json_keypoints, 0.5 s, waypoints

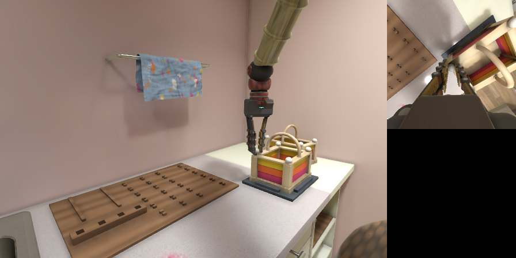R 557 -318 144, 0 0 -100, -50 -87 -1, 20. Base. Camera 115 313 351, 78 -60 -18, -61 -79 -1
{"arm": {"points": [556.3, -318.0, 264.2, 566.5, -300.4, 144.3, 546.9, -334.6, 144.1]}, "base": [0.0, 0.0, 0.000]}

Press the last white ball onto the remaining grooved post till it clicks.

{"arm": {"points": [555.8, -317.7, 257.7, 563.8, -304.9, 137.8, 549.2, -330.5, 137.7]}}
